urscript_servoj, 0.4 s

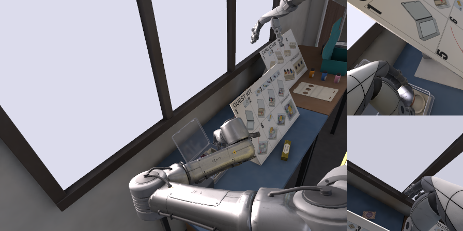R joints 66 87 -31 99 -94 87 -151, 576 -382 420, 0 0 -100, 100 0 0, 104, tips 9 -10 133, 25 112 135, 7 113 135, -11 113 131. L joints 66 35 -85 126 28 -79 79, 523 -32 71, 3 6 -100, -87 50 1, 39, tips 14 -21 134, 26 -76 135, 7 -78 135, -11 -44 70. Torso joints 665. Base. Camera 86 486 780, 67 -45 -59, -64 -75 -15
servoj([1.1588, 1.5271, -0.5418, 1.7236, -1.6462, 1.5157, -2.6412]) # right
rq_move(0) # right
set_thumb([0.009, -0.010, 0.133]) # right
set_index([0.025, 0.112, 0.135]) # right
set_middle([0.007, 0.113, 0.135]) # right
set_ring([-0.011, 0.113, 0.131]) # right
servoj([1.1440, 0.6147, -1.4841, 2.1918, 0.4858, -1.3824, 1.3747]) # left
rq_move(158) # left
set_thumb([0.014, -0.021, 0.134]) # left
set_index([0.026, -0.076, 0.135]) # left
set_middle([0.007, -0.078, 0.135]) # left
set_ring([-0.011, -0.044, 0.070]) # left
set_torso([0.665])
set_base([0.000, 0.000, 0.0000])

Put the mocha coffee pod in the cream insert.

servoj([1.1174, 0.5971, -1.4994, 2.1625, 0.4459, -1.3833, 1.3881]) # left
rq_move(163) # left
set_thumb([0.014, -0.023, 0.134]) # left
set_index([0.026, -0.075, 0.135]) # left
set_middle([0.007, -0.076, 0.134]) # left
set_ring([-0.011, -0.044, 0.069]) # left
